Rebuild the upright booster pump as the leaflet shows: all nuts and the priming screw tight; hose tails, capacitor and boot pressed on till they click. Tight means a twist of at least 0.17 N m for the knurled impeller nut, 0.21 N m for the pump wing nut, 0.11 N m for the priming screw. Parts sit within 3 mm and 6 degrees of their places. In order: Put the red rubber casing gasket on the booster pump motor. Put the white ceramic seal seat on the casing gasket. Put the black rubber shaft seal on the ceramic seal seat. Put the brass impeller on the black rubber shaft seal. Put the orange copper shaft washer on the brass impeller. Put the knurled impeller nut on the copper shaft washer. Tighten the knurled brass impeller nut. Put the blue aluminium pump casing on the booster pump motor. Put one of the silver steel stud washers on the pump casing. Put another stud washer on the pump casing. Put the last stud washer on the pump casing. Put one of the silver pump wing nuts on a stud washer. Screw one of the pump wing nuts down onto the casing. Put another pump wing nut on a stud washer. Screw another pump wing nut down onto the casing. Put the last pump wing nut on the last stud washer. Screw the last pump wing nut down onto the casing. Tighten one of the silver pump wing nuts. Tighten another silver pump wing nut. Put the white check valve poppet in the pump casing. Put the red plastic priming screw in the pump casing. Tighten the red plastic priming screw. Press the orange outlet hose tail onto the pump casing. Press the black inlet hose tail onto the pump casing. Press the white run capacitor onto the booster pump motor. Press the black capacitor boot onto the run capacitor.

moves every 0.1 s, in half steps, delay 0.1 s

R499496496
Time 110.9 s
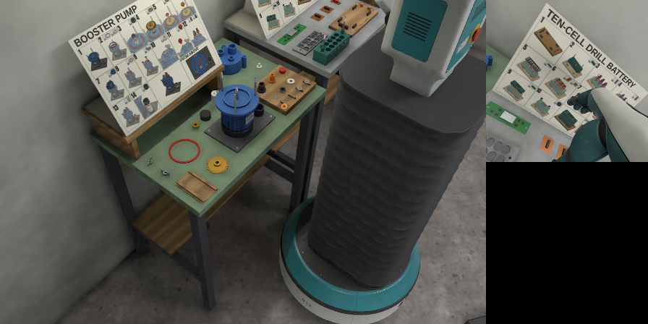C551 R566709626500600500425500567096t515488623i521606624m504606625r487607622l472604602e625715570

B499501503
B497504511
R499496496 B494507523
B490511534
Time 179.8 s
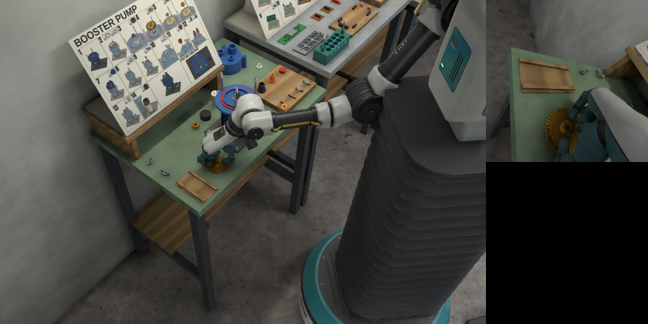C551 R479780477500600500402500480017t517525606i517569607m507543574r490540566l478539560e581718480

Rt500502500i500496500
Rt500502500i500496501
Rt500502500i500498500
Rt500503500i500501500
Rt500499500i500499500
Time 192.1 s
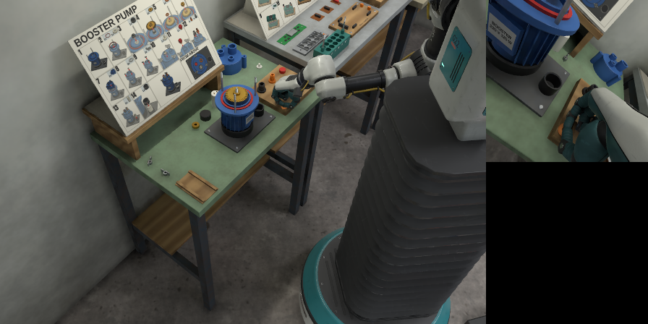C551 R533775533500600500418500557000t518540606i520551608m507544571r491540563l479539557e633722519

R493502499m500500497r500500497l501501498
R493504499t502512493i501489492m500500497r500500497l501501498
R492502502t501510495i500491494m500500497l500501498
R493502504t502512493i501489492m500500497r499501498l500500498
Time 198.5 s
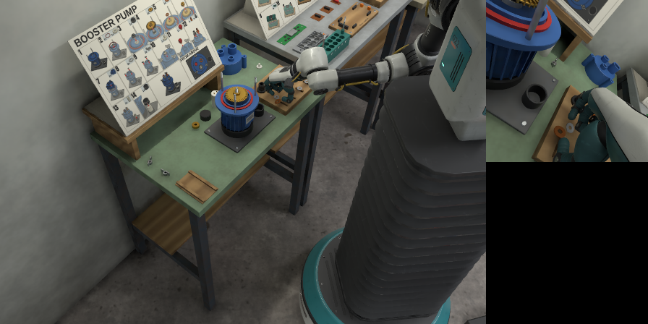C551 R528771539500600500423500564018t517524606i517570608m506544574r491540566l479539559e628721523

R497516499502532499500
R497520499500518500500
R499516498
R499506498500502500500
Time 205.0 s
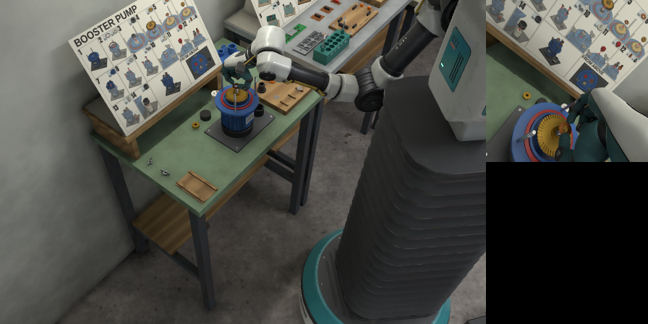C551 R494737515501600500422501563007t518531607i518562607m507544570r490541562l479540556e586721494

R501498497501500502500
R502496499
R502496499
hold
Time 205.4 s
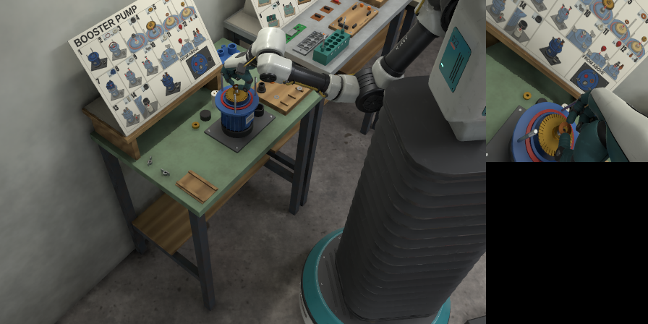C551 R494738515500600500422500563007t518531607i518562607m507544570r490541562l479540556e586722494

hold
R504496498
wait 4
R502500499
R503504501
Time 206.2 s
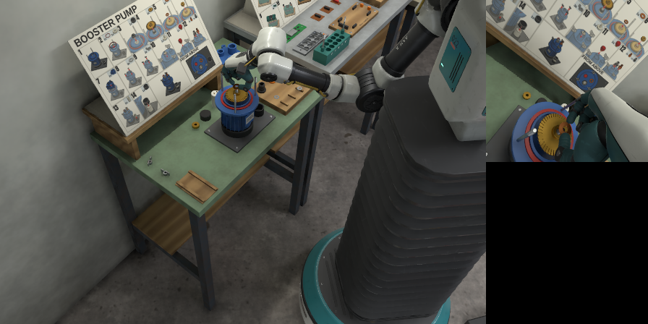C551 R494737515500600500422500563007t518531607i518562607m507544570r490541562l479540556e587722494

R503508501
R503508501
R502508499
R504510498
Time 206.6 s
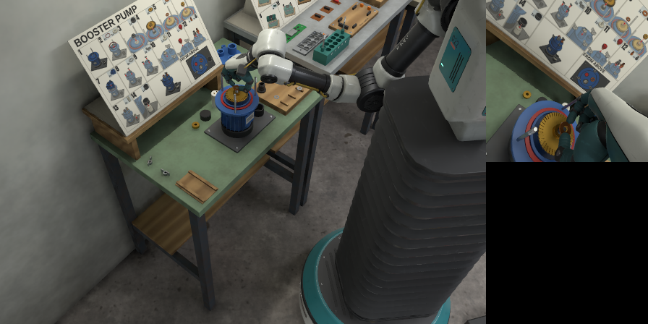C551 R495739516500600500422500563007t518531607i518562607m507544570r490541562l479540556e587722494

R501512497
R501512497
R501508497
R502504499
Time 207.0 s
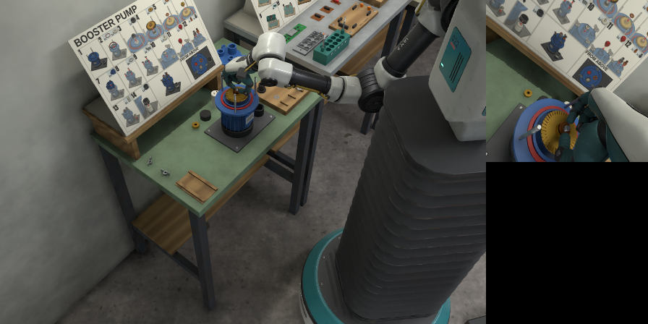C551 R495742516500600500422500563007t518531607i518562607m507544570r490541562l479540556e588722494

R502500499
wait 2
Ri500499500
Rt500500501i500499500
Rt500498500i500502500
Rt500495500i500505500
Rt499493501i499507500m500500501r500500501l500500501
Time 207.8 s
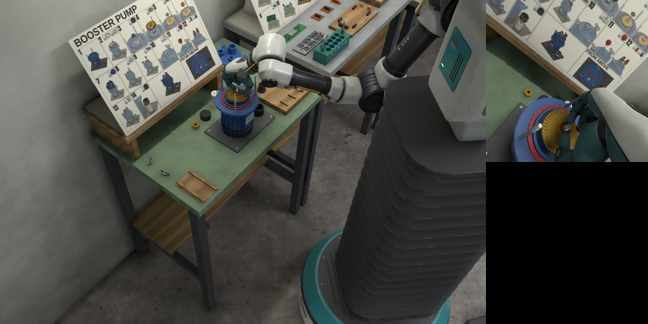C551 R495743516500600500422500563007t518530607i518562607m507544570r490541562l479540556e589722494

Rt499495500i498508501m500500503r500500502l500500502
Ri498508501m500500503
Ri499507501m500500503r500500502l500500502
R496484500i499507501
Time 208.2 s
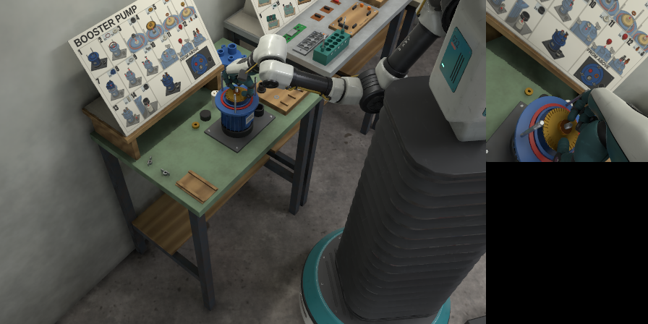C551 R495743515500600500422500563016t517524607i517567607m507544572r490541564l478540558e589723494

R496466500r500499501
R489442501i499506500r500499501
R479424499
R460430496i500501500
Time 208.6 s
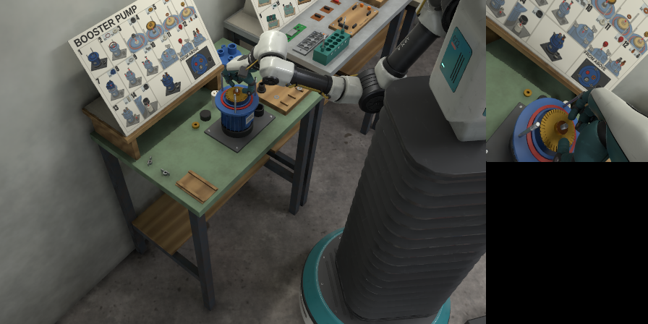C551 R495739515499600500422499563019t517524607i517572608m506544574r490541565l478540559e588722494

R436454490i500496500
R429482490
R442502492i500497500
R466510495
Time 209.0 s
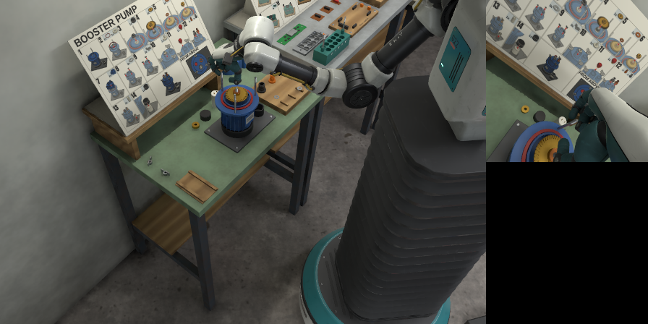C551 R484729515500600500422500563018t517524607i517571608m506544574r490540566l478540559e575716493

hold
R498498496
hold
hold
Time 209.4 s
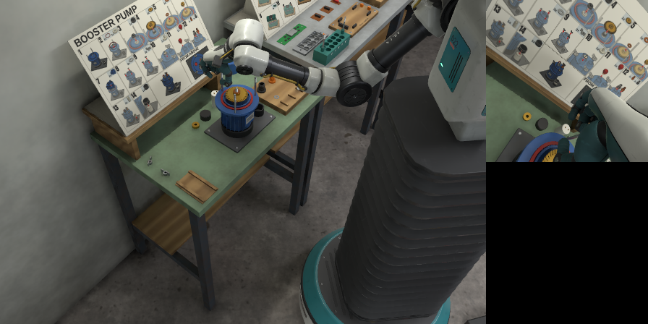C551 R480731514500600500422500563018t517524607i517570608m506544574r490540566l478540559e572714492

B500499501
B500493511
B501483528
R502498504 B502473545
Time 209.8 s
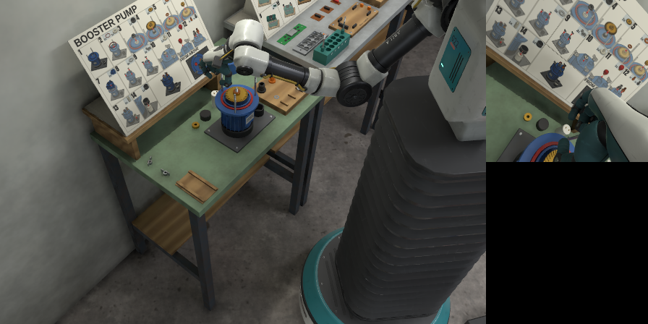C551 R479731513500600500421500562018t517524607i517570608m506544574r490540566l478540559e572714492

B503465556
B504464558
B503467553
B502477538
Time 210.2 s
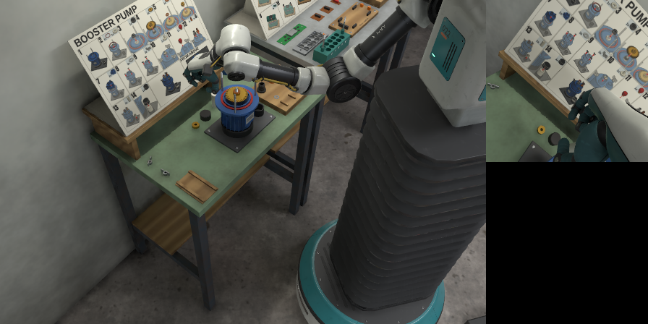C551 R470731506500600500414500552018t517524607i517570608m506544574r490540566l478540559e563714497

B501489519
hold
hold
hold
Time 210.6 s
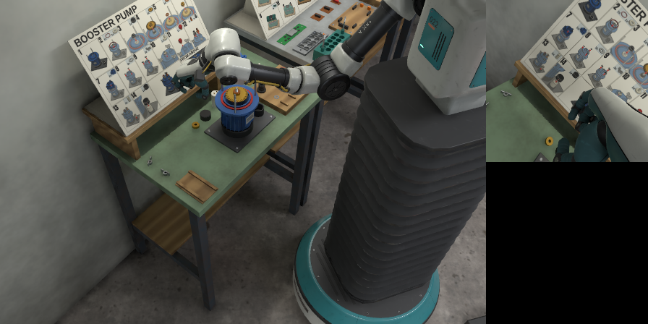C551 R463731499500600500410500544018t517524607i517570608m506544574r490540566l478540559e559714497

hold
hold
hold
hold
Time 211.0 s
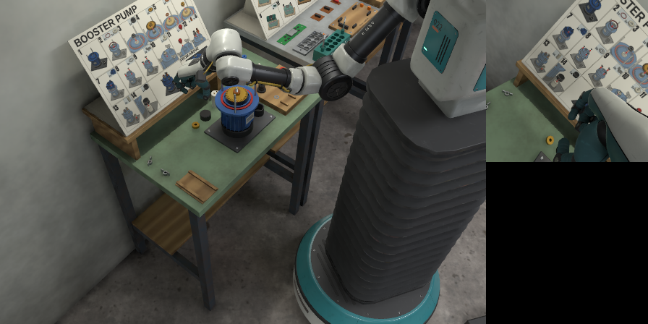C551 R463731499500600500410500544018t517524607i517570608m506544574r490540566l478540559e559714498

hold
hold
hold
hold
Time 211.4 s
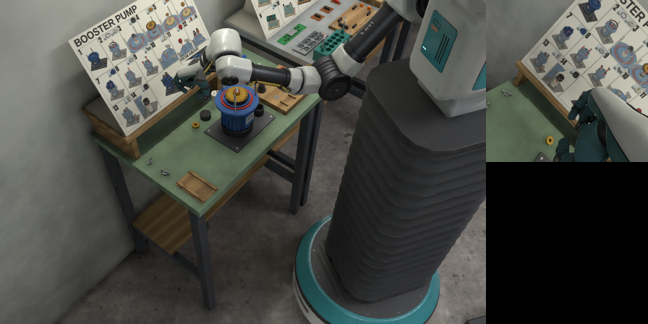C551 R463731499500600500410500544018t517524607i517570608m506544574r490540566l478540559e559714498

Rt501499503i500503505m500500504
Rt501490512i500513514m499503520
Rt500477517i502526516m498523541
Rt499469512i504529509m499547543
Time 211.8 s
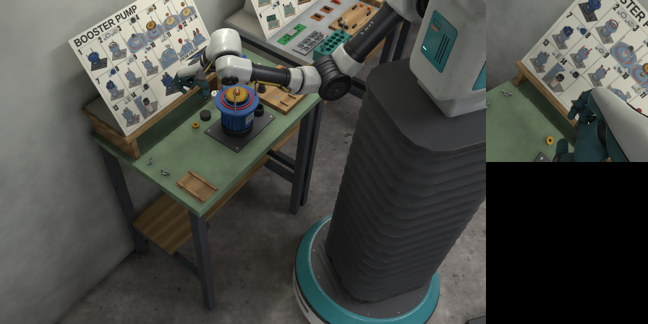C551 R463731499500600500410500544023t518521612i516575615m506543581r490540566l478540559e559714498

Rt500476504i506520502m500551528
Rt498488500i505509500m502537509
Rt498494499m501521501
Rm501510500
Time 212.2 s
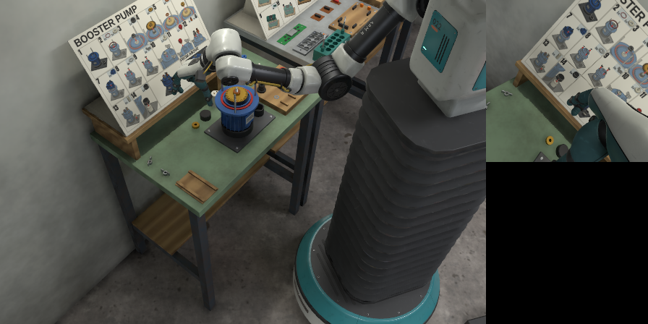C551 R463731499500600500410500544096t517490624i522605624m505596625r490540566l478540559e559714498

Rt499501501i501498501m501500500
R503508503t500512501i501488500m500488500
R502526508t500511501
R502550514508504498500t500513500i500490499m500488500
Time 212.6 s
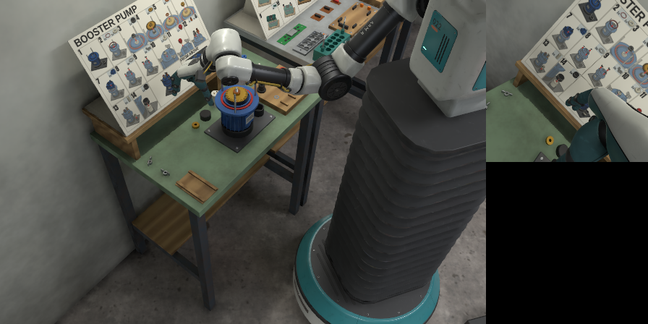C551 R463732499500600500410500544093t515492624i524599626m506601625r490540566l478540559e559714498

R500566516517510493500t500511500i500489500m500488500
R498578515527514491500t500513500i500487500m500488500
R495580512532518489500t500513500i500487500m500488500
R496588509533520493500t500511500i500489500m500488500
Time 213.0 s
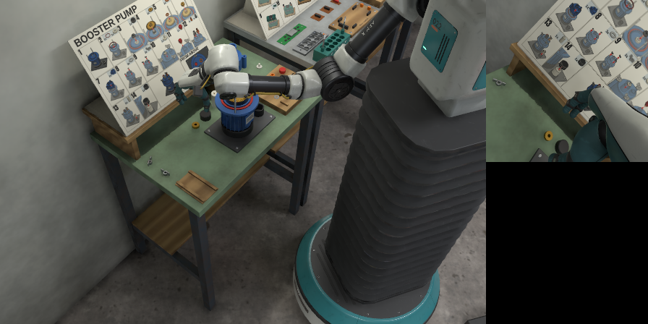C551 R463744503504600509412499548060t515508624i524583625m506584625r490540566l478540559e560715497

R499596511529520501500t500509500i500495500m500495500
R508600516522516505500t500502500i500496500m500495500
R517588525515512509500t500503500
R516566529t500503499i500498499m500497499
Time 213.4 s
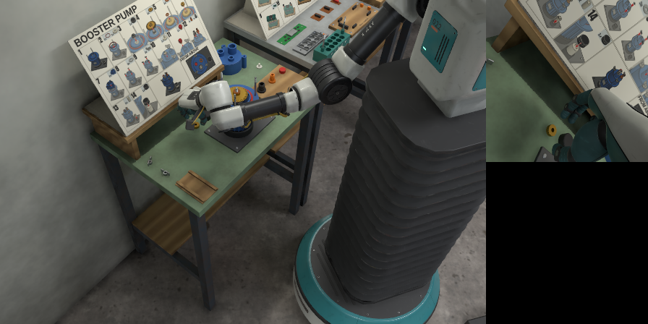C551 R462759505509596526418492557040t515519624i524573625m506575625r490540566l478540559e558713493

R508540531503504503500t501514498i499493499m500493498r500500498l501500498
R500516523t500504499i500498500m500497499r499500500l501500500
R499502511t501509498i499496500m500496499r500500498l500500499
Rt499494501i500504501m500504501r500500502l500500501
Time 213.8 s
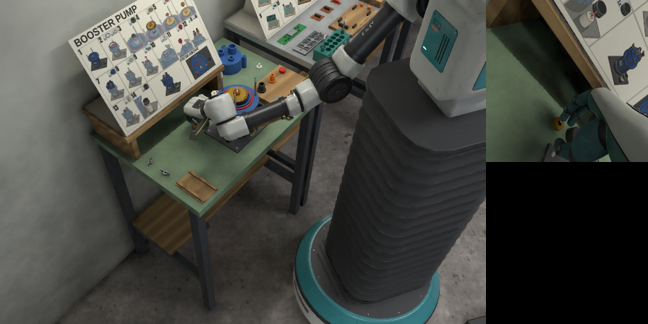C551 R464772512507595530421487560025t516528623i523568625m506568624r490540564l479540558e558713495

hold
hold
R494510508
R486522516501498502500
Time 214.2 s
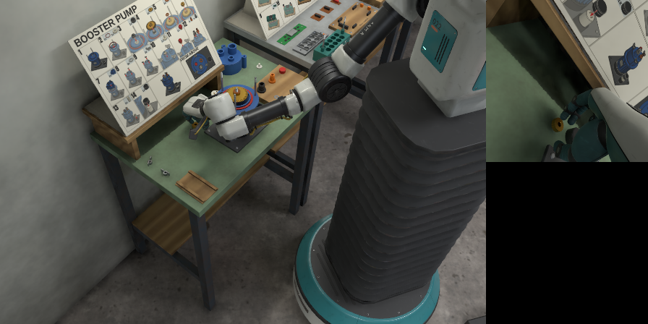C551 R464772512507595530421487560033t515523624i523571626m506572625r490540566l479540559e558713495

R482524519t500499500
R487516514
R493506506
R501502502
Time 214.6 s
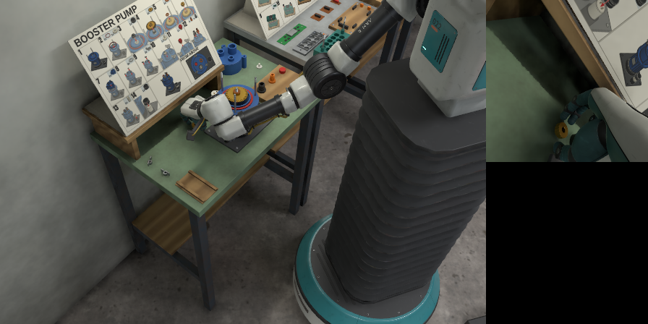C551 R460776515506595530421486560034t514522624i523572626m506572625r490540566l479540559e554710496

hold
Rt502501500
hold
R504500501500500500500t501505500i500495500m500496500
hold
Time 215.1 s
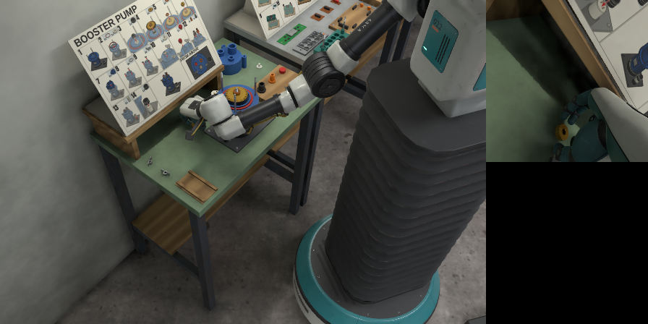C551 R460776515506595530421486560036t514521624i523572626m506572625r490540566l479540559e553710496

Ri500494500m500496500
Rt501505500i500494500m500496500
Ri500494500m500496500
Rt501505500i500494500m500496500
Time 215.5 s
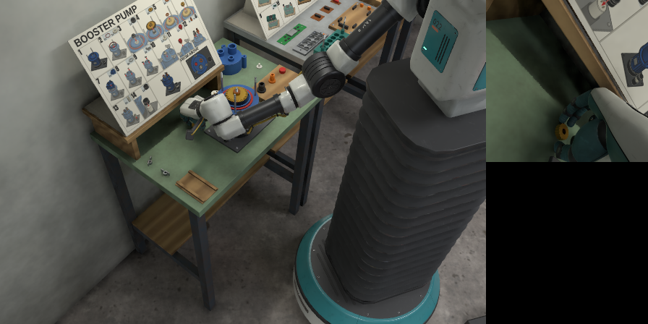C551 R460776515507595530421487560027t514524624i523565626m506567625r490540566l479540559e553710496

Rt501505500i500494500m500496500
Rt501506500i500494500m500496500
Rt501501500i500499499m500496500
Rm500495500
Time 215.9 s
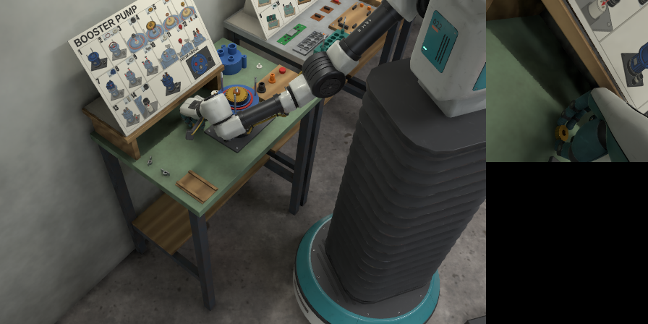C551 R460776515506595530421487560019t514526625i524559626m506562625r490540566l479540559e553710496

Rt502506499i499495499m500499500
Rt502511498i499492499m500498499r500500498l500500499
Rt502516496i499491498m500497497r500500497l500500497
Rm500496497r500500497
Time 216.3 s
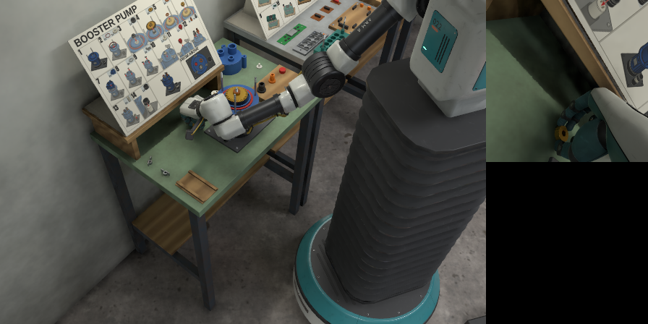C551 R460776515506595530421487560018t514526625i524558626m506560626r490540566l479540559e553710496

R504500499r500500497l501501498
R504498499r500500497l501501498
R506484492498498501500r500500497l501501498
R512466484498496501500
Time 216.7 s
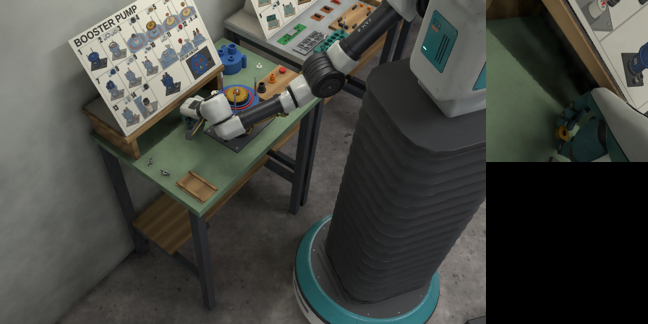C551 R460776515506595530421486560016t513528624i525557626m506561624r490540562l479540556e553710496

R523446461497490503500t503511498m500496499r500500497l500500498
R534434441495484503500t503510498i498494498l500500498
R539418430493476504500i498493498r500501497l500500498
R535402435491472504500t503512497l500501498
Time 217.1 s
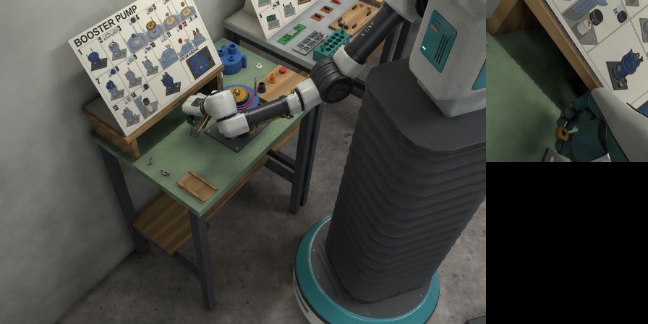C551 R463769509503596528418487555017t514527625i524558626m507561625r490540559l479541553e561715496

R523386453491468506500t502513497i498492497m499496498
R513378472493466506500t502514497r499501499
R519374493497466505500
R535376505501466502500r499501499
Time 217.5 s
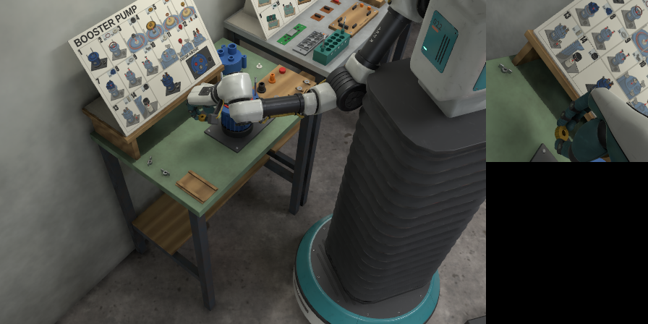C551 R468749499494597522409486539017t514527625i524558626m506560625r490541557l478542551e570720493

R562390517504466501500r500502499
R583406524506466500500
R600426534510468499500
R602448541510470497500
